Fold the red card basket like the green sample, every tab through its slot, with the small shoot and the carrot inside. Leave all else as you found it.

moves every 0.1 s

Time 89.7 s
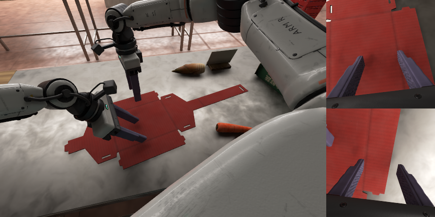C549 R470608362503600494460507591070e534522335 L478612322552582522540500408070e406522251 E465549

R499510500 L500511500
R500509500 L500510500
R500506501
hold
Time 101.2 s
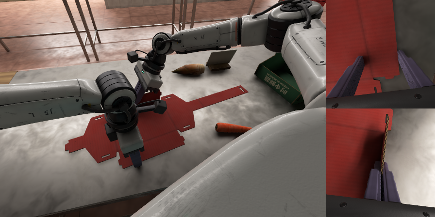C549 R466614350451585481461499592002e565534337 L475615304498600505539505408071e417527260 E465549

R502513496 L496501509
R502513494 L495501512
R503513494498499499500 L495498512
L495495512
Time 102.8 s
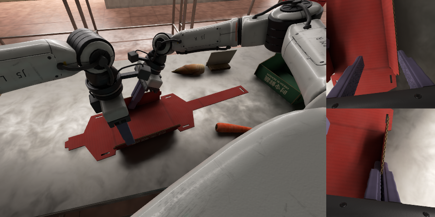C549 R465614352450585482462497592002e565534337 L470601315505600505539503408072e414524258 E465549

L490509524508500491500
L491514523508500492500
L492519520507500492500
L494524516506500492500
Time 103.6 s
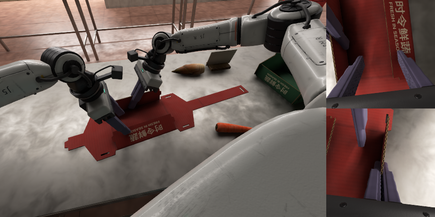C549 R465614351451585481462498592002e565534336 L464610329525595516539506408070e407536255 E465549

L498513503
L499510502
hold
L500506501
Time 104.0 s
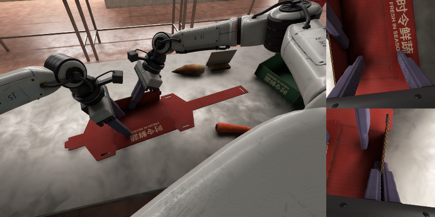C549 R465614351451585481462498592002e565534337 L464612329525595518539507408070e407538255 E465549

hold
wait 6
L500504501
L500496499
L501487497
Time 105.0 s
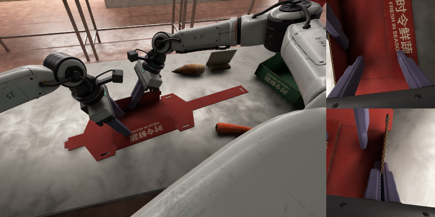C549 R465614351451585481462498592002e565534336 L464611328525595518539507408070e407537254 E465549

L503480492
L505480488
L507483484
L508488481499500501500
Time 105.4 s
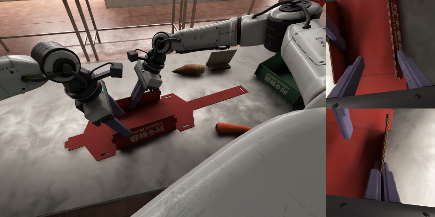C549 R465614351451585481462498592002e565534336 L467602322524595518540507408070e404532252 E465549

L509496480496500505500
L510504479493500508500
L510507478492500510500
L509507478492500511500
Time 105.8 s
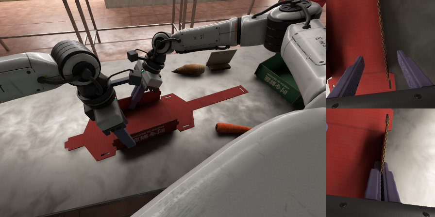C549 R465614351451585481462498592002e565534336 L471603312512599509539504408070e408527254 E465549

L509506479492500511500
L508506480492499510500
L505503488495499506500
L501502497498500502500
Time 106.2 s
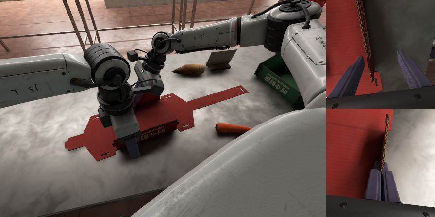C549 R465614351451585481462498592002e564534336 L474605305500600501540501408070e416524259 E465549

hold
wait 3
L500501501
L500501502
hold
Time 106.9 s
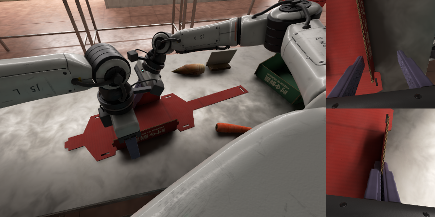C549 R465614351451585481462498592002e565534336 L474605306500600500539501408070e417524259 E465549

L500501501
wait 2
L477502497e483496490
L455502494499501500500
L447502495
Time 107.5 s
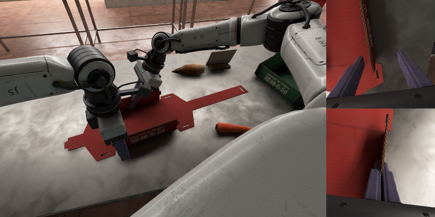C549 R465614351451585481462498592002e565534336 L465605304500600500539500408070e410523255 E465549

L449504498500501500500
L452508505500501500500
L455511512
L457512515
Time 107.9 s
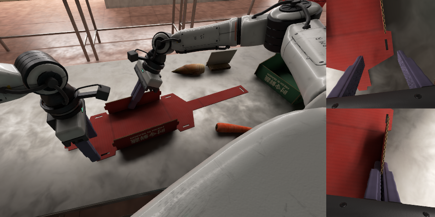C549 R465614351451585481462498592002e565534337 L446608305500600500538500407070e399526247 E465549

L458511516
L458511516
L460512515
L474513509
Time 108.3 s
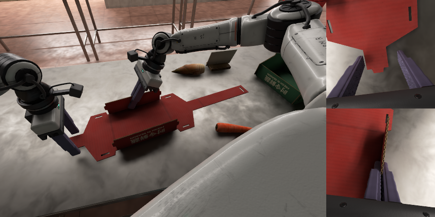C549 R465614351451585481462498592002e565534336 L426613312500600500538500407070e396530245 E465549

L490513504
L499509502
hold
hold
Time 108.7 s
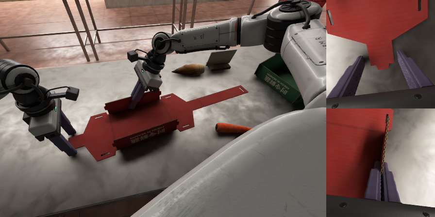C549 R465614351451585481462498592002e564534337 L423616313500600500538500407070e396532245 E465549

L501503501500500500473
hold
hold
hold
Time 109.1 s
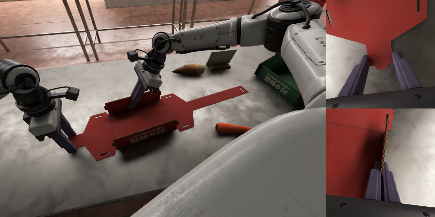C549 R465614351451585481462498592002e565534337 L423616313500600500538500407049e396532245 E465549

hold
hold
L500503501500500500493
L500503501500500500504
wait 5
L501496501
L501489502
L504478503
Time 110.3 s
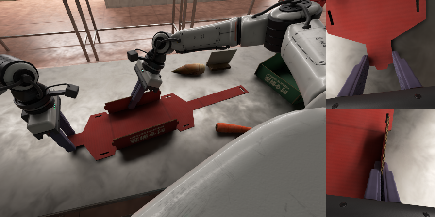C549 R465614351451585481462498592002e565534336 L423613313499600499538500407049e396531245 E465549

L507471504
L512466506502500497500
L519463508502500494500
L526463511502500493500e507483503
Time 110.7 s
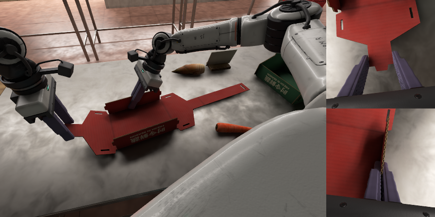C549 R465614351451585481462498592002e565534337 L427600314502600501537500407049e397525245 E465549

L531466514502499493500
L534473516503499494500
L535479516503500494500
L533487516503501494500
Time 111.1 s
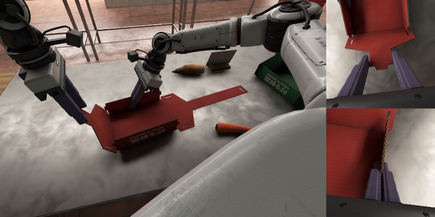C549 R465614351451585481462498592002e565535337 L442586320510599504538500407049e403519249 E465549

L528493514502500495500
L523498512502500497500
L520501511
L516503509
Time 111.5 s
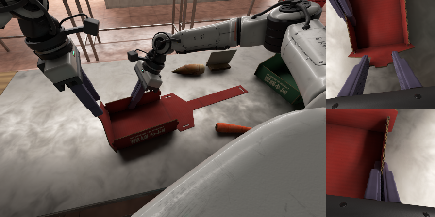C549 R465614351451585481462498592002e565535337 L452583324513599505538500407049e409519253 E465549

L513505508
L510505507
L508506506
L505506505
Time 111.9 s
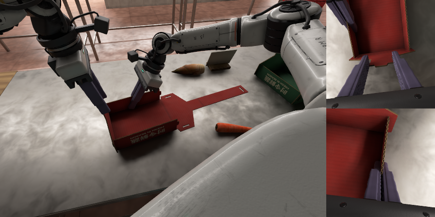C549 R465614351451585481462498592002e565535337 L456583326513599505538500407049e412518256 E465549

hold
hold
R501508498498499499532 L500503502500500499521
R501504499 L500501502
R501501500
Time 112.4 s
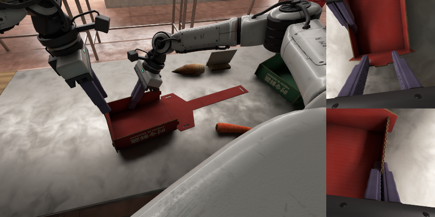C549 R465614351451585480461499592002e565534336 L456583326513599505538500407054e413518255 E465549

R501496500 L500501500501500498526
R500479499e502488499 L499501499503500493500
R502463501500500499540e505481498 L497501499506500487500
R514467512501502496540e508483497 L495501498507500484500
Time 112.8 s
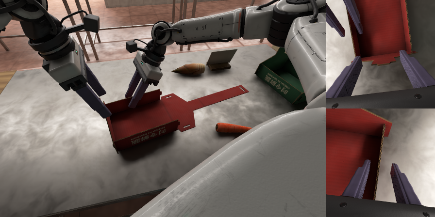C549 R466605351452585480461500592055e566530336 L455583325523597510538500407080e406521252 E465549

R528479525502503493533e508486497 L496502499506500484500
R536486532502504492500 L497502500506500484500
R537488532502504492500 L497501499506500484500
R537491531502504491500 L496500498506500484500
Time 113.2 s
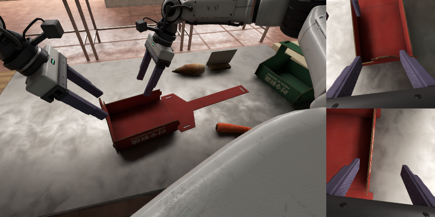C549 R480597363461591485467501594088e570525334 L454583325546587519538500407080e394530243 E465549

R537493532502505491500 L496500498507500484500
R537496533502505491500 L495501499507500484500
R537497533502505490500 L495500499506500485500
R538499533503505490500e496494500 L497500499503500491500
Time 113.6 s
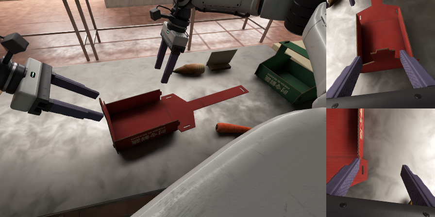C549 R495595376471595489473502596088e570524334 L452583324563573526538500407080e388541234 E465549

R538501532503505491500e494493501
R538503533503504491500e492498502
R538505533503504491500e489502504
R537506532503505490500
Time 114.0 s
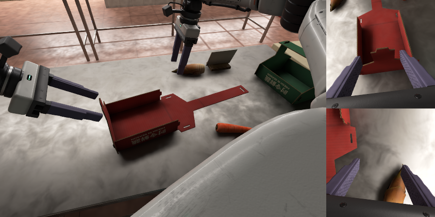C549 R514596392485599495481502598088e567523334 L451583324566570527538500407080e387543233 E465549

R538506532503505490500
R538506533503505491500
R535505530503504492500
R522503518502502494500
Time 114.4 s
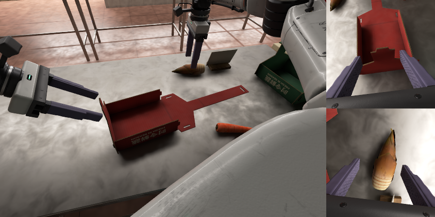C549 R530598406498600499488501599088e559526336 L451583324566570527538500407080e387542233 E465549

R507501507 L500500500
hold
hold
hold
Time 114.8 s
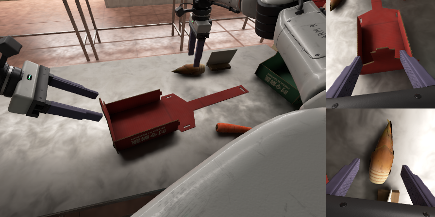C549 R532598408500600500488500599088e556527337 L451583324566570527538500407080e387542233 E465549

hold
hold
L500499499
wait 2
R500500499
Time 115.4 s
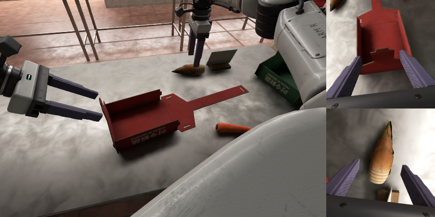C549 R532598408500600500489500599088e556526337 L451583324566570527538500407080e387542233 E465549

hold
R500507501500501500500
R500521502500502500500
R500532502500503500500
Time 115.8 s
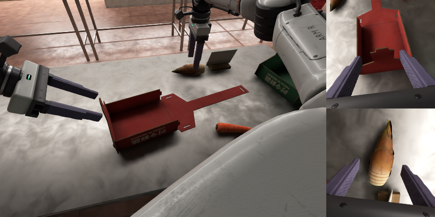C549 R532602408500600500490500600088e556529337 L451583324566570527538500407080e387542233 E465549

R500534502500503500500
R500528501
R500519501
R500511500
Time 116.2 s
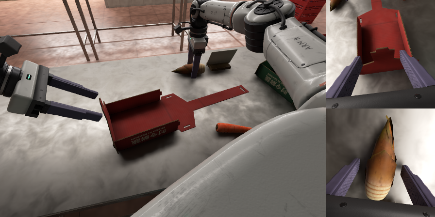C549 R532614408500600500493500600088e554535337 L451583324566570527538500407080e387542233 E465549

hold
R500501500
hold
R500500500500500500460
R500500500500500500460
R500500500500500500460
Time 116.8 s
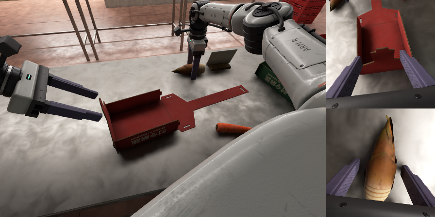C549 R532615408500600500493500600088e554536337 L451583324566570527538500407080e387542233 E465549

hold
R500500500
R500500500500500500474
hold
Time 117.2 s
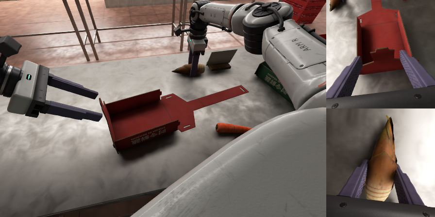C549 R532615408500600500493500600050e554536337 L451583324566570527538500407080e387542233 E465549

hold
R500500500500500500495
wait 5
R496480496
R492462490
